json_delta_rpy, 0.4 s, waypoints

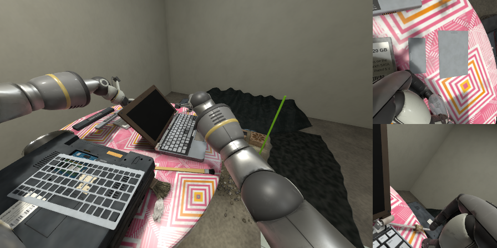R 916 237 65, 32 28 -90, 85 34 41, 7, tips 13 25 105, 13 53 106, 6 37 62, -8 34 55, -18 33 50. L 827 447 66, 59 -76 -28, -2 -36 93, 7, tips 14 -25 104, 13 -51 105, 5 -38 52, -9 -36 47, -18 -35 43. Camera 413 35 386, 72 32 -61, 40 -91 0

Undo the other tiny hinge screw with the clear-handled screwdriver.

{"right": {"thumb": {"thumb_x": 0.3, "thumb_y": 0.7, "thumb_z": -0.4}, "index": {"index_x": -0.1, "index_y": 0.2, "index_z": 0.0}, "middle": {"middle_x": 0.0, "middle_y": 0.0, "middle_z": 0.1}, "little": {"little_x": 0.2, "little_y": 0.1, "little_z": 0.0}}, "left": {"position": {"x": 0.6, "y": -1.4, "z": -0.1}, "grip": 0.00, "thumb": {"thumb_x": 1.1, "thumb_y": -24.0, "thumb_z": -10.0}, "index": {"index_x": 5.0, "index_y": 24.1, "index_z": -11.1}, "middle": {"middle_x": 0.0, "middle_y": -0.1, "middle_z": 0.0}, "ring": {"ring_x": -0.3, "ring_y": 0.7, "ring_z": -0.3}, "little": {"little_x": 0.6, "little_y": 0.7, "little_z": 0.8}}}
